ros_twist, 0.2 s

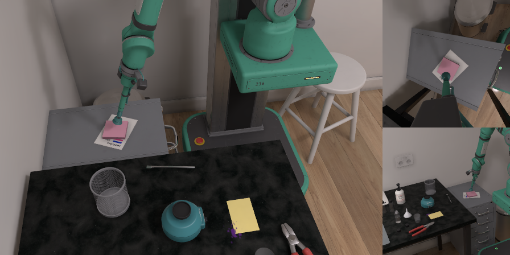R 133 -500 677, 5 -32 -95, -39 86 -31, 40. Camera 997 -400 1571, -66 11 -74, 16 99 0

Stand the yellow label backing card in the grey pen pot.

twist: {linear: {x: 0.084, y: 0.071, z: 0.148}, angular: {x: -0.23, y: -0.06, z: 0.10}}
gripper: {position: 0.040}
